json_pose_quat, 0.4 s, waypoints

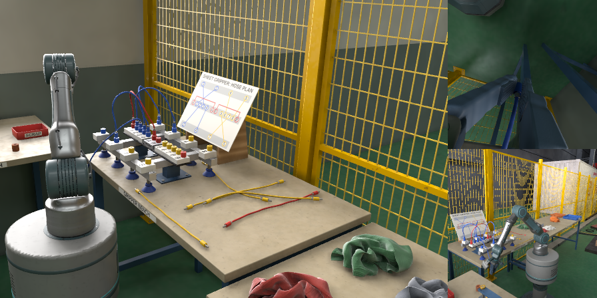R 162 523 749, 24 13 -96, -29 96 6, 12. Base. Camera -146 -1365 1599, 44 83 -34, 89 -46 4
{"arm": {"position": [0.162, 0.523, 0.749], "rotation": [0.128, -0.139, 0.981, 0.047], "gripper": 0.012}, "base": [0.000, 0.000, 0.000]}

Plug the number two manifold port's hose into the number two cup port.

{"arm": {"position": [0.130, 0.521, 0.785], "rotation": [0.126, -0.140, 0.981, 0.047], "gripper": 0.000}}
